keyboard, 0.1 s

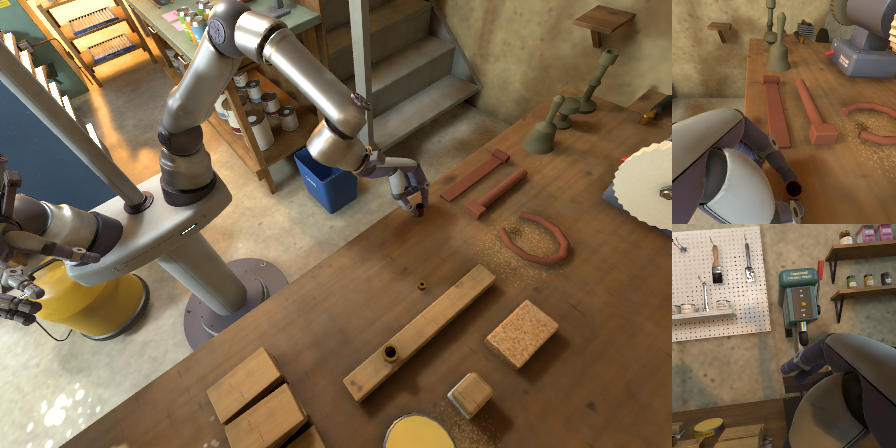R -471 392 225, 85 50 -19, 13 -54 -83, 106, tips 16 -12 136, 28 115 137, 6 116 138, -18 116 134. L 113 576 453, 38 78 -50, -71 -11 -70, 0, tips 16 -35 137, 24 -64 138, 6 -34 92, -11 -29 81. Camera 611, -10 80 59, 99 12 0

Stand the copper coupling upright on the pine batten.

L> a1 r11 s14 e1 middle 0 1 -1 ring 0 0 -2
